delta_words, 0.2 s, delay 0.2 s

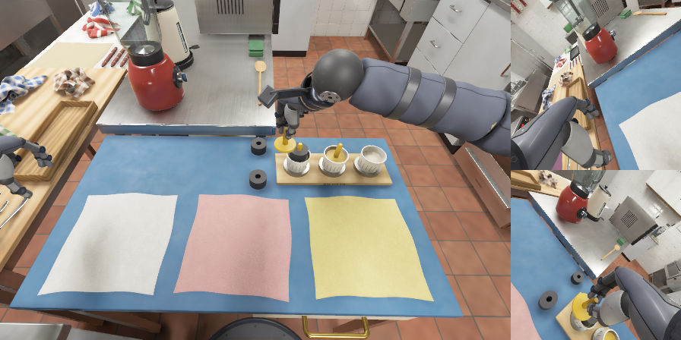R 73 391 424, 0 100 0, -31 0 95, 5, tips 15 34 124, 24 55 126, 5 54 126, -10 43 56, -22 42 51. L -470 416 307, 0 100 0, 8 0 -100, 66, tips 15 -6 125, 23 -87 125, 6 -88 126, -10 -40 66, -22 -39 60. Base. Head 0 52. Camera 1437, 0 79 62, 100 0 0

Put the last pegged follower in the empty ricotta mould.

R right 73 up 1 away 6 cw 7 close 5t500511497i499495498m501493497r500499500l500500500 L right 0 open 1t500500500i500499500m500500500r500500500l501500499 B500500500 E500499
